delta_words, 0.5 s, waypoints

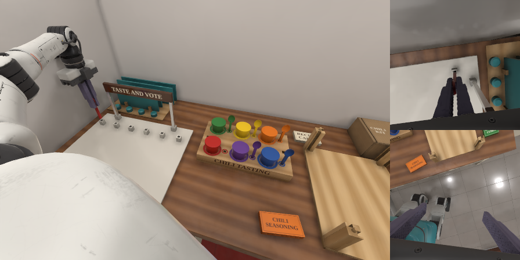R 340 141 -84, 0 100 0, 74 0 -68, 128. L -430 406 609, 0 100 0, 29 0 96, 8. Base. Head 43 42. Camera 527, 0 67 74, 100 0 0

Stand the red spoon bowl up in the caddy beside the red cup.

R right 0 L right 59 up 76 near 43 tipaway 0 close 3 B500500500
